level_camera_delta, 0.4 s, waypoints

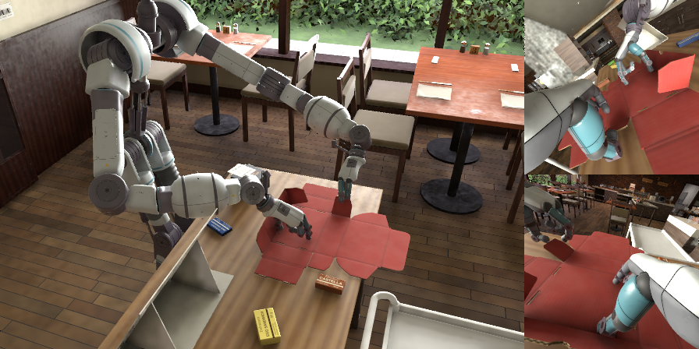R 101 1089 1307, 16 94 31, 88 0 -48, 60, tips 21 3 153, 21 113 155, 9 54 93. L 294 1063 1450, -8 96 -27, 30 28 91, 25, tips 24 -27 132, 25 -90 135, 8 -54 93. Base. Camera 1111, -1 54 84, 100 1 0

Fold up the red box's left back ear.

R499520502498499498502t495499500i501501500m500500500 L489487470500500501498t501499502i500499500 B500500500
